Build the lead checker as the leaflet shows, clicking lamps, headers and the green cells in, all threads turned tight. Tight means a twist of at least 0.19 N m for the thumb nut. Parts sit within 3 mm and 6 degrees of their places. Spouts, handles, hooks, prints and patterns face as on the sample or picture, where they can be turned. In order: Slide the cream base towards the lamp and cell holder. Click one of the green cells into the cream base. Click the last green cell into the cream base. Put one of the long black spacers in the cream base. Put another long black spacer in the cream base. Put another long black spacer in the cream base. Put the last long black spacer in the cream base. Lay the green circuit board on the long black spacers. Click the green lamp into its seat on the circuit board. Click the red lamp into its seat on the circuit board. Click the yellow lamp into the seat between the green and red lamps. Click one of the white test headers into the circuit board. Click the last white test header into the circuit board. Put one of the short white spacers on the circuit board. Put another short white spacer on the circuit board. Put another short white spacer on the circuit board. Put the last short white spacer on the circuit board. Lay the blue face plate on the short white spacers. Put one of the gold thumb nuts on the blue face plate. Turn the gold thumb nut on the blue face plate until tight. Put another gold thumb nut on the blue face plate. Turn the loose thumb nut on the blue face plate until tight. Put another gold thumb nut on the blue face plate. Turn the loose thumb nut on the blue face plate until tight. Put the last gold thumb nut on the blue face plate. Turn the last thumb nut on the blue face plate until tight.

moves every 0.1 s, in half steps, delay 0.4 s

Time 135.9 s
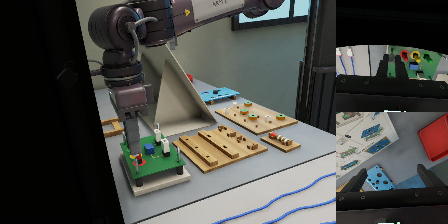C521 R504531514500600500511500599110e591498523 L479558354500600500467500594014e554490403

L502508500
L502522500500498500500
L502538502
L502546502
L502536502
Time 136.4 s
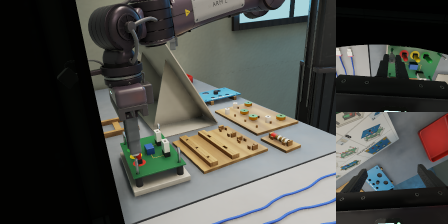C521 R504531514500600500511500599110e591498523 L478558354500600500467500594014e554490403

L502520502
hold
L504500502
hold
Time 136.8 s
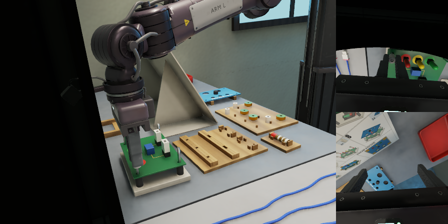C521 R504531514500600500511500599110e591498523 L478566354500600500466500594014e552489403

hold
L504500502500500500510
L504500502500500500507
hold
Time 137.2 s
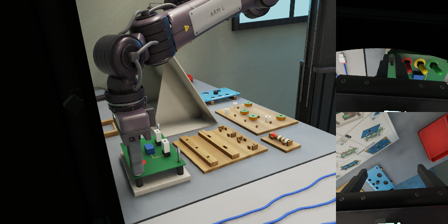C521 R505531514500600500511500599110e591498523 L478569354500600500466500594014e551489402

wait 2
L502496502
L502484502
L502466502
L506456504500502498505
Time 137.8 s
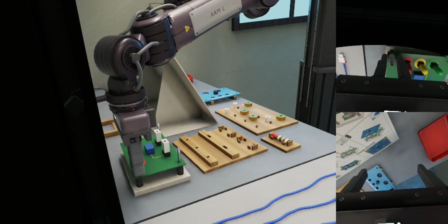C521 R504531514500600500511500599110e591498523 L478569354500600500466500594021e551489402

L509458509
L524468522500506496500
L549480544502516494500
L569490565502528494500
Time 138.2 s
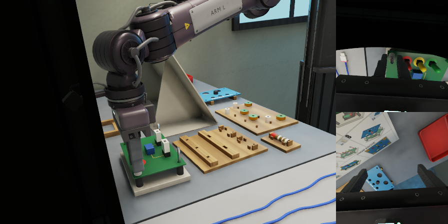C521 R504531514500600500511500599110e591498523 L478566354500600500466500594021e552489403

L582496580500540496500
L588500589500546496500
L586504590500548496500
L582508590500550496500
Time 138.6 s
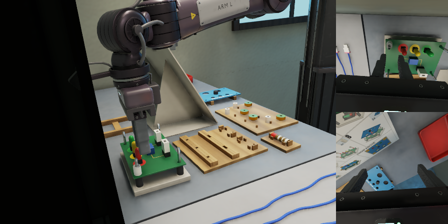C521 R504532514500600500511500599110e591498523 L484559359503600501472500596026e559493406

L580510590500552498500
L578512592502554500500
L577512594502554500500
L575514596502554500500
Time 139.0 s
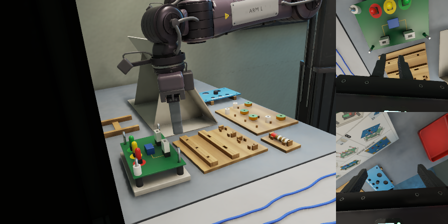C521 R505531514500600500511500599110e591498523 L502559377506600499505501600026e581499416

L571516595502556500500
L567516597502560502500
L561516601504562502500
L553516604506562502500
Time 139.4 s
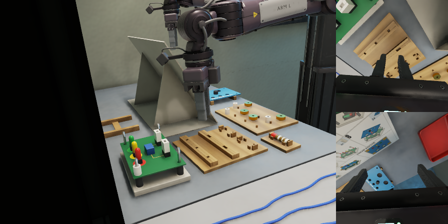C521 R504531514500600500511500599110e591498523 L519562397505600497544500590026e604496422

L542514607506562502500
L531512593506554502500
L517510565504538502500e484502471
L505506538502522500500e486506493
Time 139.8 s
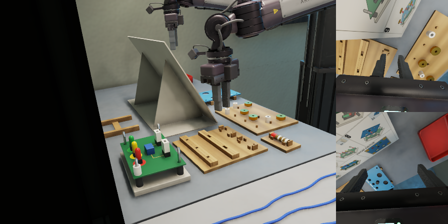C521 R505531514500600500511500599110e591498523 L534565419503600496579500561026e621489414

L503502518e492504501
Le498502502
L500498500
hold
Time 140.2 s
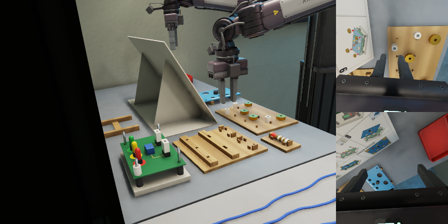C521 R504531514500600500511500599110e591498523 L542568438500600499597500525026e620487401

hold
hold
hold
L502500498
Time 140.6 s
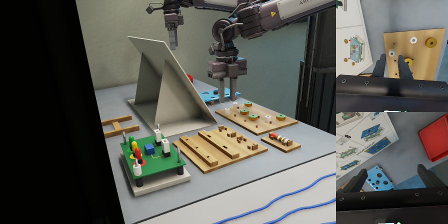C521 R504531514500600500511500599110e591498523 L542569441500600499598500522026e619488401

hold
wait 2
L502516500502502502500
L502534502502502502496
L502538502
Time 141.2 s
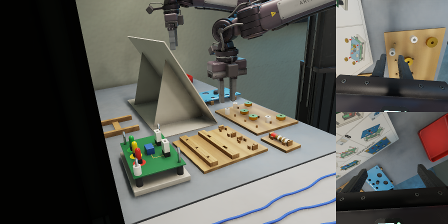C521 R504531514500600500511500599110e591498523 L542569440500600500598500522026e619488401

L502534502
L502520500
L502506500500502500500
hold
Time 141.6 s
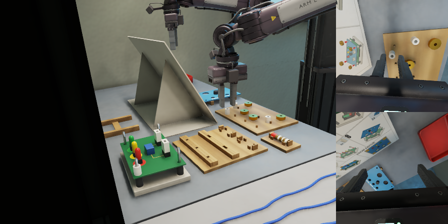C521 R505531514500600500511500599110e591498523 L542574440500600500598500521026e618488401

L502498502500500500478
hold
hold
hold
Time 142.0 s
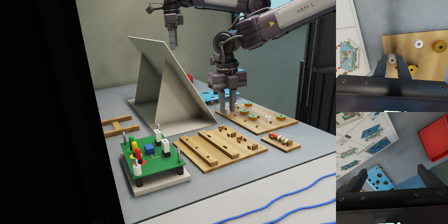C521 R504531514500600500511500599110e591498523 L542577440500600500598500520022e617489401

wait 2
L502476500
L502452498
L502448494498496500500
L499456486498492500500
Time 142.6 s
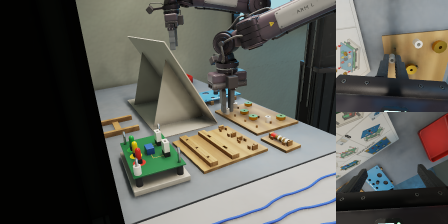C521 R504531514500600500511500599110e591498523 L542577441500600500598500520013e616489401

L489466455496482498500
L478474422494470498500
L463478397494458498500
L452480388494452498500
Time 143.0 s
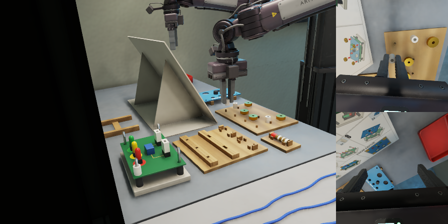C521 R505531514500600500511500599110e591498523 L542568439500600500597500522013e619488401

L440482389494448498500
L429484395496446498500
L417484404498446500500
L406486415498446500500
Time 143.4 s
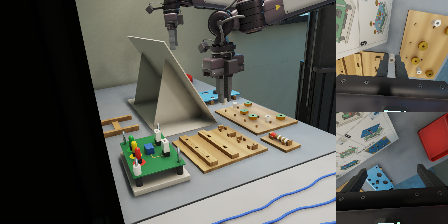C521 R505531514500600500511500599110e591498523 L535563421502600497589499546013e622488412

L395486426498450502500
L386488438498454502500
L381490455500458504500
L376492469502462506500
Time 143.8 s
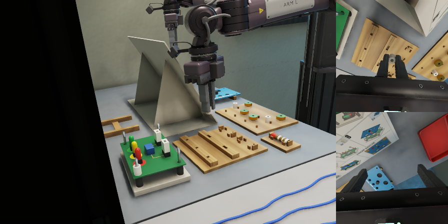C521 R504531514500600500511500599110e591498523 L518559399505600497563499578013e606496423

L377496485501470508500
L382500495499478508500
L408502499500488506500
L440500502500496506500
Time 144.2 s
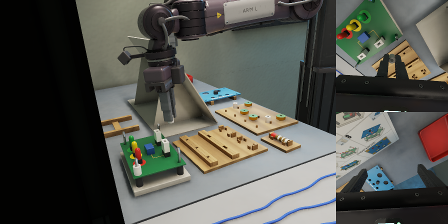C521 R504531514500600500511500599110e591498523 L489558387504600500529499596013e573498415

L472500504
L496498504500500502500
hold
hold
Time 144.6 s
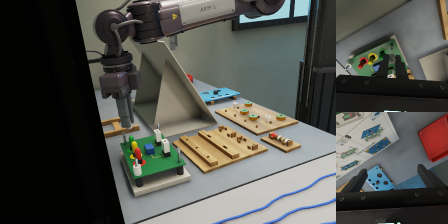C521 R504532514500600500511500599110e591498523 L469558386501600501518499598013e557493412

hold
hold
L500498504
hold
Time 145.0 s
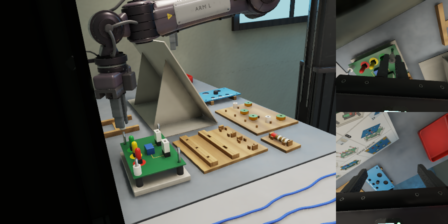C521 R505531514500600500511500599110e591498523 L467558386500600500518500598013e554492412

hold
L504498502
hold
hold
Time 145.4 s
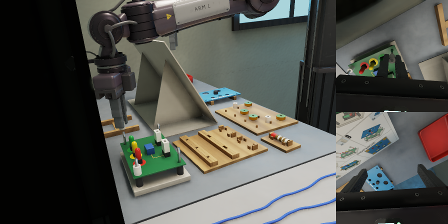C521 R504531514500600500511500599110e591498523 L467559386500600500518500598013e554492412

L504500502
L506504502
L506508500
L504514500
L502532502498500500500
L502546502
L502538502
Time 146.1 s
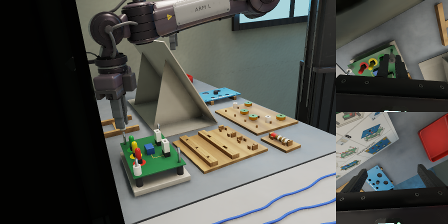C521 R504531514500600500511500599110e591498523 L467559386500600500518500598013e554492412

L504526502
L504508502
hold
hold
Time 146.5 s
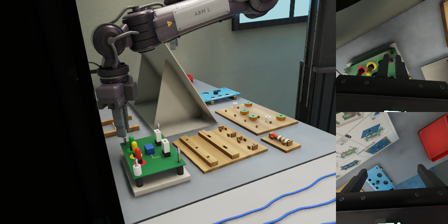C521 R505531514500600500511500599110e591498523 L467566386500600500518501598013e553491412

hold
L504498502500500500510
L504498502500500500508
hold
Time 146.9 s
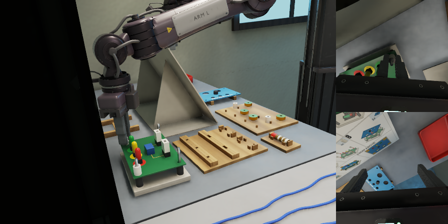C521 R504531514500600500511500599110e591498523 L467569386500600500518500598013e552491412

hold
L502492500
L500472500
L502454502500500500505
L512454503500498498500
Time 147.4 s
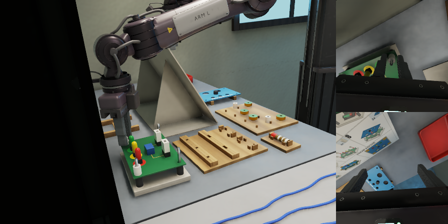C521 R504531514500600500511500599110e591498523 L468570386500600500518500598021e552491412

L530464502500500496500
L564476505498518496500
L598486507498540494500
L622494511498560496500
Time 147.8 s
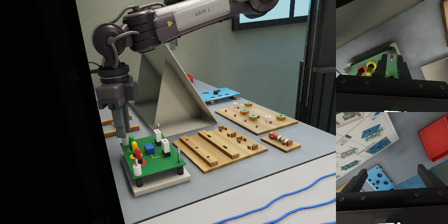C521 R504531514500600500511500599110e591498523 L468563386500600500518500598021e553492412

L631500516498576498500
L633506520498588496500
L629510523500594496500
L624512529500596498500
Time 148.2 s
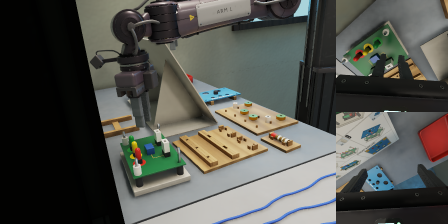C521 R504532514500600500511500599110e591498523 L483559387503600498538500593026e566496413

L624514535500596500500
L623516541502594500500
L621516547502592500500e617450492
L616516555502588498500e614438454
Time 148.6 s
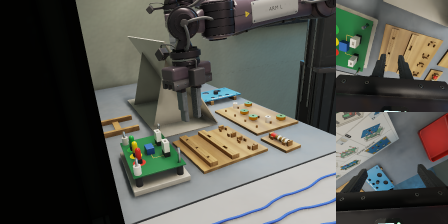C521 R505531514500600500511500599110e591498523 L512560391503600495587500548026e593499419

L612518560502584498500e601424409
L607520566504576498500
L601518570506566496500
L580514558506546496500
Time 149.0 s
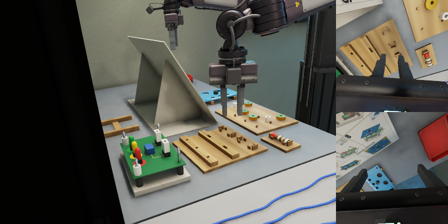C521 R505531514500600500511500599110e591498523 L539564400499600495598500479026e620490421

L553510540504524496500
L526506522500510498500
hold
L502500500500500500500
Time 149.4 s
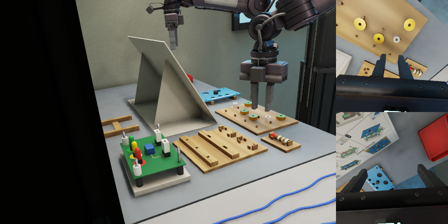C521 R505531514500600500511500599110e591498523 L561567414499600499572500431026e637472395

hold
hold
hold
hold
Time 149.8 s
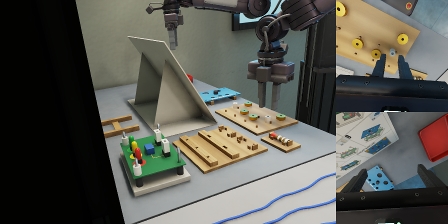C521 R504531514500600500511500599110e590498523 L566569418500600500567500425026e636467387

hold
L502498500
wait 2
L502516500
L502534500500500500496e488514501
L502538500e488516503
L502534502
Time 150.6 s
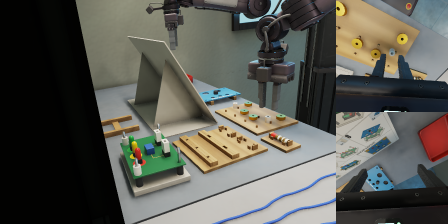C521 R504531514500600500511500599110e591498523 L566569418500600500567500426026e636467387

L502520502
hold
hold
L504500500500500500478
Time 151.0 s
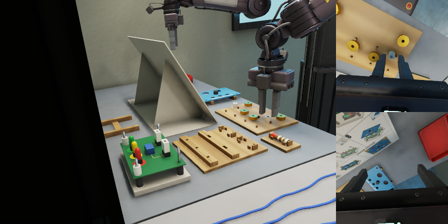C521 R504531514500600500511500599110e591498523 L566574418500600500567500426024e634470388

hold
hold
hold
hold
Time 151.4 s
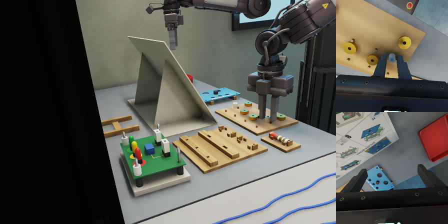C521 R504531514500600500511500599110e591498523 L566577418500600500567500426022e633471387

hold
L502476500
L502452500
L496448500500504502500
L486456497498506504500
L453468485496498506500e498518526
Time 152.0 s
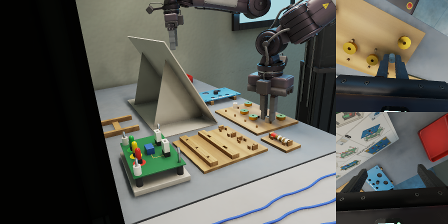C521 R504531514500600500511500599110e591498523 L566577418500600500567500426014e633471387

L420478466494484506500
L404482445491464507500
L399482426489446507500
L406480413492434505500
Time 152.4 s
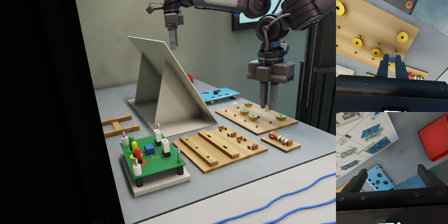C521 R505531514500600500511500599110e591498523 L565567417499600499565500424014e636467386

L415478408494430504500
L417480406496434502500
L417482406500442500500
L415484406504454498500
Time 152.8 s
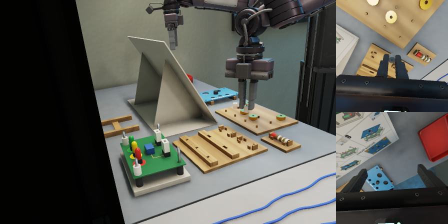C521 R504531514500600500511500599110e591498523 L545563406495600493582500443014e631480403

L411488407508466501500
L410494411508478501500
L414498418508486501500
L433498435508494503500
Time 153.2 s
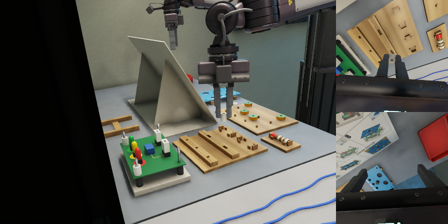C521 R505531514500600500511500599110e591498523 L526559385499599490599500489014e609495420

L455498457506500502500
L480496478
hold
hold
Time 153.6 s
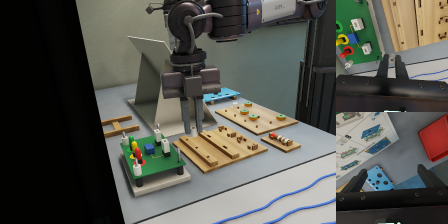C521 R504532514500600500511500599110e591498523 L506559367501600497600499508014e580499414

hold
L502510500
L502522500500502500500
L502538502
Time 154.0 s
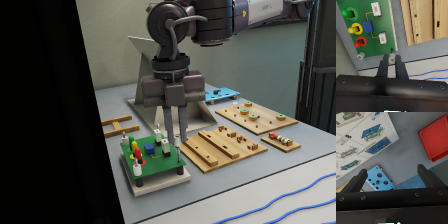C521 R504531514500600500511500599110e591498523 L499558361500600500600500508014e572497410

L502546502e505498486
L502536502
L502520502
L502508502
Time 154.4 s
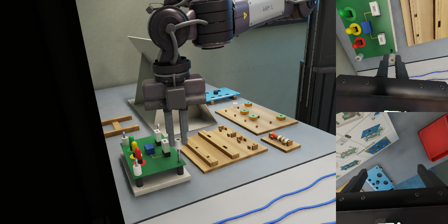C521 R504531514500600500511500599110e591498523 L499561361500600500600500507014e573497408

hold
hold
hold
L504502502500500500510
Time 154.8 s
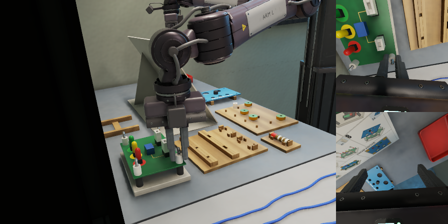C521 R504531514500600500511500599110e591498523 L499569361500600500600500507014e574497406

L504502502500500500508
hold
hold
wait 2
L502484502
